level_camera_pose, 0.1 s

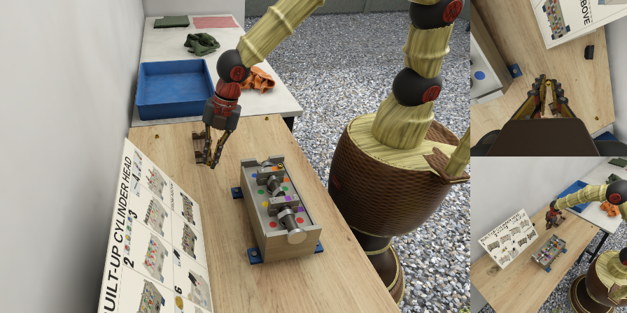R -66 547 667, -24 97 -6, -97 -23 11, 11. Base. Camera 659, 1 63 78, 100 -1 0
R484637417476597494403477511011 B500500500

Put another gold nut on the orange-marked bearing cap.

R492631412474596492406473477000
